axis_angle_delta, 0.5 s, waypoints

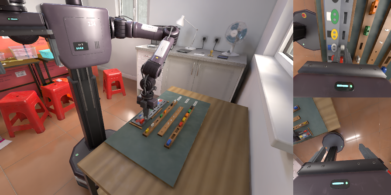R 371 -240 423, 0 0 -100, 0 -100 0, 110. L 385 178 51, 0 0 -100, 97 26 0, 11. Base. Camera 841 -243 536, -64 58 -50, 66 75 3

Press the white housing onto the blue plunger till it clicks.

right position: 0.3 0.0 -0.1; rotation: -0.35 0.94 -0.01 0.1
left position: 0.1 0.1 -0.1; rotation: -0.30 0.82 0.48 0.2; gripper: 0.0
base: 0.0 0.0 0.0
